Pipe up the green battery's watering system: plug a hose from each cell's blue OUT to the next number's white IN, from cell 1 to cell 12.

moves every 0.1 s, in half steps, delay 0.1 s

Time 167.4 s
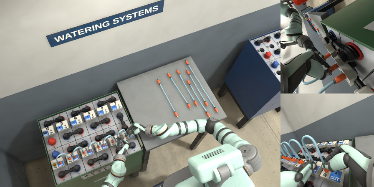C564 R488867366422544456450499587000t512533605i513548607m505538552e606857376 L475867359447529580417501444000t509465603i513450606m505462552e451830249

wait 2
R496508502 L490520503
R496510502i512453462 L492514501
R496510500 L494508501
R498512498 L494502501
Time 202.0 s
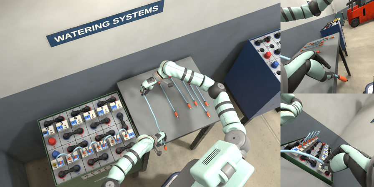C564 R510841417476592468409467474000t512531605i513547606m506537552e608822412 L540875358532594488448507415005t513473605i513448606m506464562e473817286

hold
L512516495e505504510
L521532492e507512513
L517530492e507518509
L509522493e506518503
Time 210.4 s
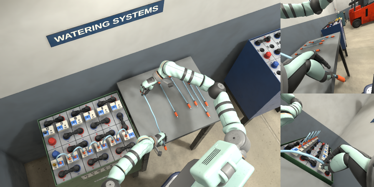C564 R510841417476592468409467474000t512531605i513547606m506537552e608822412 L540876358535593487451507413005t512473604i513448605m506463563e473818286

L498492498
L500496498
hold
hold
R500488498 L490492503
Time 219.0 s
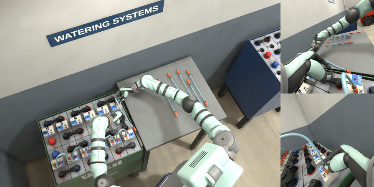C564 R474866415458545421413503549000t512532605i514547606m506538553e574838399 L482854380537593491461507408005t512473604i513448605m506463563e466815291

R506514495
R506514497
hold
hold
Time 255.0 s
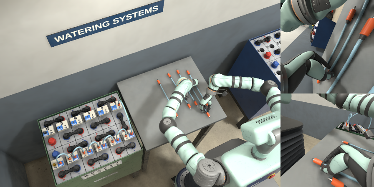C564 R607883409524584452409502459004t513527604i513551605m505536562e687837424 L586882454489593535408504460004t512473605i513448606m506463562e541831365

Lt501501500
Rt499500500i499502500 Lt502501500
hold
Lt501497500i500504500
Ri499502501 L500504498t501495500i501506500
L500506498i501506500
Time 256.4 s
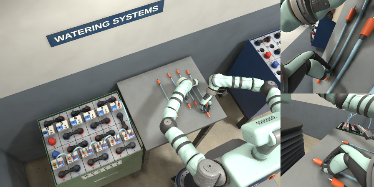C564 R607883409524584452409502459004t513527604i513551605m505536562e687837424 L587882454489593536408504460000t511470605i513453606m506463559e542831365

Rt498499500 L498488498
Ri498505500 L498478498m500500497
L500476496t503484494i503517493
Ri498505501 L502482496t502488497i502512496
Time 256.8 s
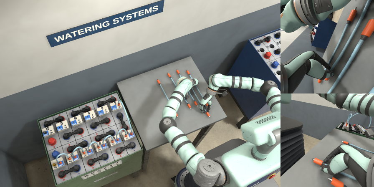C564 R607883409524584452409502459004t513527604i513551605m505536562e687837424 L586880454489593535408504460000t512470605i514454606m506463556e541830365

L502490498m500499498
Rt500503499i500499500
Rt500509498i501493498m500500498 Lt502488496
Rt501510497i502491497m500500497
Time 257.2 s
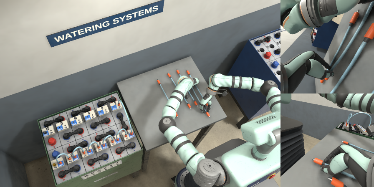C564 R607883409524584452409502459004t513527604i513551605m505536562e687837424 L586878454489593536408504460000t512470605i514453606m506462553e540829365

Ri501493498
R502502498t500503499i500497499m500500497
R500504498t500508497i501492497
R498506498t501515494i502486494m500500497
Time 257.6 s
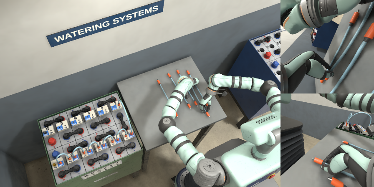C564 R607883409524584452409502459000t513531603i514549604m505537558e687837424 L586878454489593536408504460000t512470605i514454606m506462553e540829365

Rt501516494i502485494
Rm500500497
hold
Rm500500498
hold
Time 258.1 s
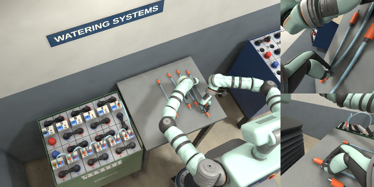C564 R607883409524584452409502459000t513531603i513548604m505537554e686837424 L586878454489593536408504460000t512470605i514454606m506462553e540829365

R500504500
R500502500m500501499
R500498500
R500492500
R500488498i503485494m500500499
R500488496t501513495i502487495
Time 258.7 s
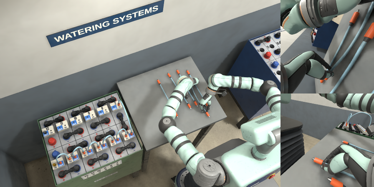C564 R606882409524584452409503459000t513532603i513549604m505538553e687836425 L586878454489593535408504460000t512470605i514454606m506462553e540829365

Rt500508498i501492498
R502496498t500506498i500494498
Ri501494498
Rt500507498i501493498
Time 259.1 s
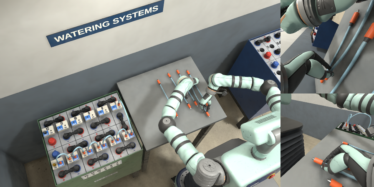C564 R607881409524584452409503459000t513531604i513549605m505537553e687836425 L586878454489593536408504460000t512470605i514454606m506462553e540829365

hold
R502492496502500500500t501513496i502488496m500500501 L501492494t503481494i503518493
R503480492t502520491i504481491 L505480491500502498500t504474489i505526488
R509466487504500500500t502521491i504480491 L507466487498500496500i505526487e492480503
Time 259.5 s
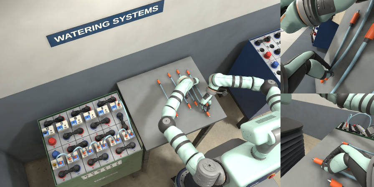C564 R607881409524585453409503459000t513531604i513549605m505537553e687836425 L587877454489593535408504460000t511470605i513454606m506462553e540828365

R512454481510500499500 L508454481493500495500t504473488
R516438474516498496500t503525488i505476488m500500499 L510438475489498491500i505526487
R519420468522494496500t504529485i506472484 L509420467487492487500
R521412466527492493500t504533481i507468480 L504414461484488483500
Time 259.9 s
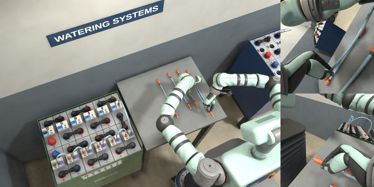C564 R610869405526588461409508459000t513532604i513548605m505537553e691829427 L589866450494595530409507459000t512470605i514454606m506462553e537822365

R519414466529490491500t505537477i508465476 L500414460482488480500t504469485i506531483
R515420468529492491500t506540473i509462472 L497420464482488480500i506530484
R510426475531492493500t507541470i510461469 L493426469482486480500t504473488i505526487
R506432481533494493500i510460469 L489432471484484479500e478464482
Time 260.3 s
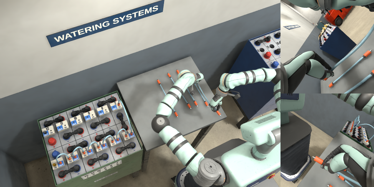C564 R614852399532593484413523457000t513533604i513549605m505537552e691812429 L589848442506598517415514449000t512470605i514454606m506462553e530813361

R503434486533496493500 L485436473486484479500
R497438490531496493500 L482438478486484477500
R491444495532496495500 L476444482486482477500
R482448506534498495500 L469448491486482477500
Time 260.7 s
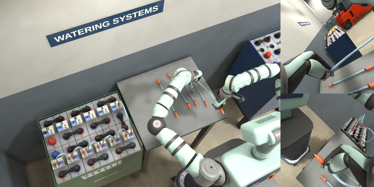C564 R614839397537593508416537461000t513533604i513549605m505537552e686795428 L586835436520598508426521436000t512470605i514454606m506462553e525806356

R475452516534500497500 L464452499486482477500t504470486i506528485
R465460532534500497500t506539473i509461471 L453460513488480477500t505466483i507532481
R452468547532502499500t505533480i508465478m500501499 L440468528488480479500t505467484i507532482
R448480549526502499500t503527486i506471484 L441478536490484483500t504471486i506528485m500500499
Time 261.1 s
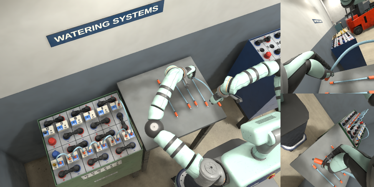C564 R608830403539586531417548472000t513534603i513550605m505537552e678783425 L576825438536593503440525424000t512470605i514454606m506462553e522804353

R458490544516500500500i506471485 L453490535495490490500t505466483i507532481
R475494531508500501500t504531483i507467481 L472496523500494496500t506462479i508536477
Rt505535479i508464477m500500501 L491498509500498500500t507459475i509539473
Lt507459476
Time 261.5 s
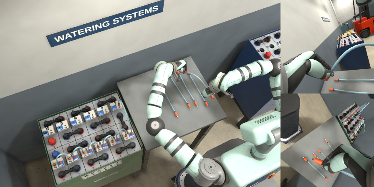C564 R599828412540583540417551478000t513533604i513549605m506538552e670781423 L567824444543590502448527419000t512470605i514455606m506462552e524805355

R504498496t503529484i506470483m500500499 Lt505465482i507533480
Rt502522490i504476489m500500499 Lt504472488i505526487
Ri504477489 Lt504473488
R500498500m500500501
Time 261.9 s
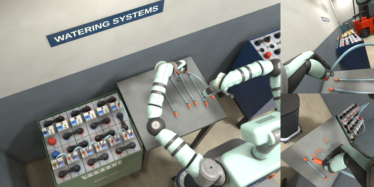C564 R600828412539583540416550478000t514533604i514549606m506538551e670781423 L567823444543590502447526419000t512470605i514454606m506462552e524805355

L502500500
hold
R502498498
L504496498
hold
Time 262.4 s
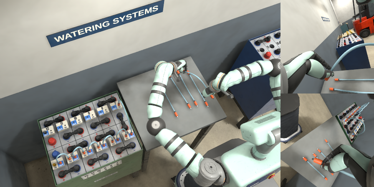C564 R599828412539583540416550478000t514533604i514549606m506538552e670781424 L567824445543590501447526419000t512470605i514454606m506462552e524805356

hold
B500504499
B499510498
B499517497
B499525496
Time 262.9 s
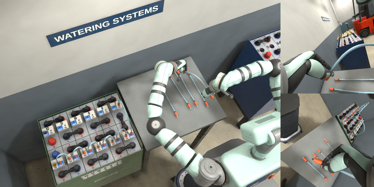C564 R599828412539583540416550478000t514533604i514549606m506538552e669781422 L567824445542591501447526419000t512470605i514454606m506462552e523805355

B499532494
L493498495 B498538493
B498544492
B498550491
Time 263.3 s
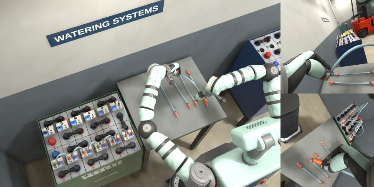C564 R588828406540583539416550480000t514533604i514549606m506538552e658781416 L557824439542591501446526420000t512470605i514454606m506462552e512805351

B498554490
B497559489
B497563489
B497566488
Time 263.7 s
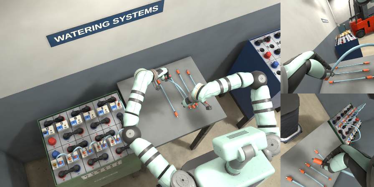C564 R570828396541583538415550482000t514533604i514549606m506538552e641781404 L540824431542591499443526422000t511470605i514454606m506462552e492805343

B497568488
B497570488
B498570487
B498570487
